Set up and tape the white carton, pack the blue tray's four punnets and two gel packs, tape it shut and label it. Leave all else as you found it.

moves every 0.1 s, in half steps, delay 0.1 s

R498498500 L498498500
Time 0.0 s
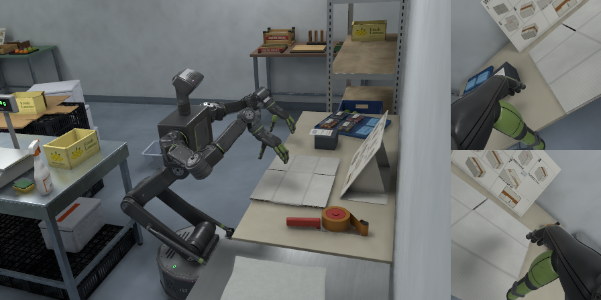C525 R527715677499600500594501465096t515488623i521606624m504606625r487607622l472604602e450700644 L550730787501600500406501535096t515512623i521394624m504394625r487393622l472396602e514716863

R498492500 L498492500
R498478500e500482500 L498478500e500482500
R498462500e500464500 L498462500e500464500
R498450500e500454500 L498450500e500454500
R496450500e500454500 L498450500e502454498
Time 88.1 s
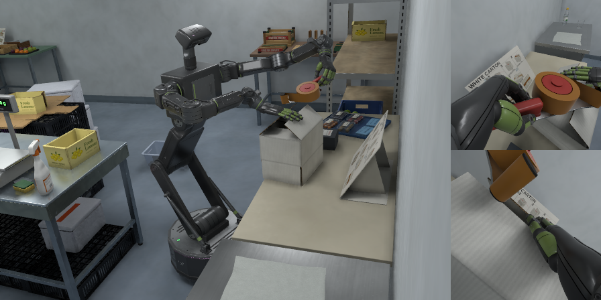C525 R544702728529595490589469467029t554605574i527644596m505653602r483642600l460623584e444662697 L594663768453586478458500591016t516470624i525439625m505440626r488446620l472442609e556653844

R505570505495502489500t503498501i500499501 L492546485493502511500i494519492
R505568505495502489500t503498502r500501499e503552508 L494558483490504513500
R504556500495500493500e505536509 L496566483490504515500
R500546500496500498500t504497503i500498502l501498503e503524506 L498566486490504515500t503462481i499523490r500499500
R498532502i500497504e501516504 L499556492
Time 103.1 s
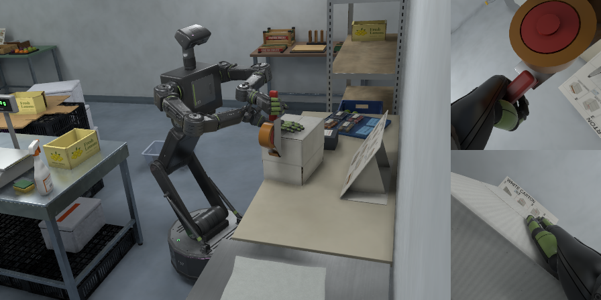C525 R547717728543589485583455468029t552604574i527643597m504653602r483645597l460623585e444676699 L547663691599510492509489599000t509447612i520464598m506463571r491468568l481469576e528651789

Rt498501501 L501498504
Rt497501500i500498503 L501498504
Rt499500500i500498502
Rm501495506 L505496509
L515498526
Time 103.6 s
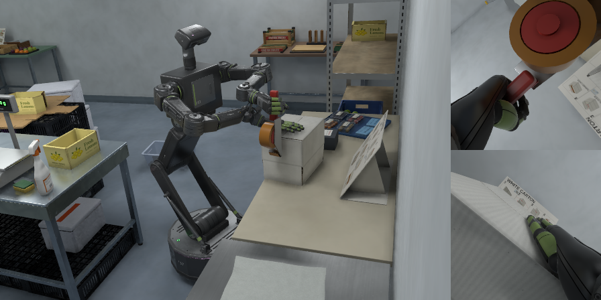C525 R547717728543589484583454468028t551606574i526644597m504654602r482645597l460623585e444676699 L548663692599510492509490599000t509447612i520464598m506463571r491468568l481469576e528651790

Rt499500501i500498502m501495505 L525496539498498502500
Ri500498503m500494506 L529496544
L522498535500498502500
Rt501499500m501495505 L513498522
Rt501499500i500498502
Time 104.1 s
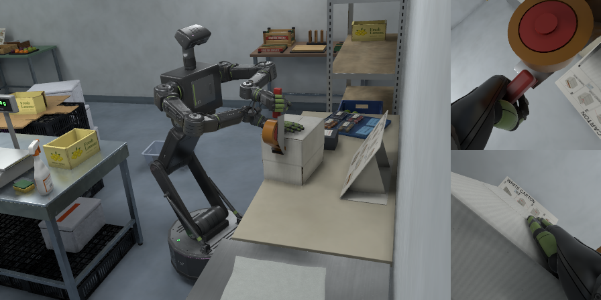C525 R547717728543589484583454468028t551605575i527644597m504653602r482645597l460623585e444676699 L552663699599511493508492599000t510446612i520464598m506463571r491468568l481469576e535651796

Ri500499501
Rt499500500
Ri499498502m500495505
Rt498501500 L507498507
Rm499495506 L507490507
L507474507
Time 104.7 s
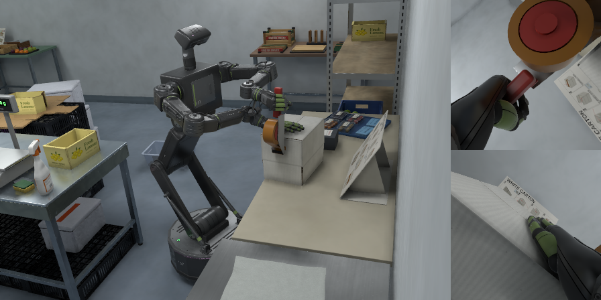C525 R547717728543589484583455468028t550606574i527644597m505653602r483645598l460623585e444676699 L553663700599512494507493600000t510446612i520464598m506463571r491468568l481469576e536651797

Ri500498503r500495504 L505458507e496470501
L505444507e494464501
L507442509e497470506
Ri500499501m500495505r500496504 L510452513506502499500e501474508
Rr500497503 L512464516504502500500
